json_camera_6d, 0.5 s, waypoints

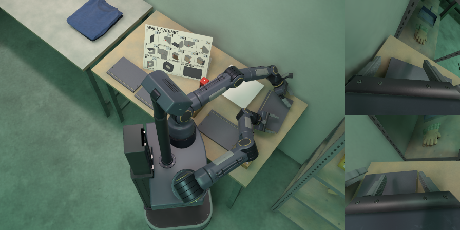R 590 56 2044, 88 23 43, -24 97 -2, 80. L 705 -95 2112, 63 70 34, -36 65 -67, 104. Base. Camera 1924, -4 -45 -89
{"right": {"position": [0.590, 0.056, 2.044], "rotation": [0.417, 0.087, -0.905, -0.245, 0.969, -0.020], "gripper": 0.080}, "left": {"position": [0.705, -0.095, 2.112], "rotation": [0.686, -0.307, -0.660, -0.357, 0.649, -0.672], "gripper": 0.104}, "base": [0.000, 0.000, 0.000]}

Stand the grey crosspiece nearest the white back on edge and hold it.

{"right": {"position": [0.593, 0.061, 2.047], "rotation": [0.417, 0.087, -0.905, -0.245, 0.969, -0.020], "gripper": 0.080}, "left": {"position": [0.706, -0.087, 2.113], "rotation": [0.688, -0.301, -0.660, -0.360, 0.649, -0.670], "gripper": 0.104}, "base": [0.000, 0.000, -0.001]}
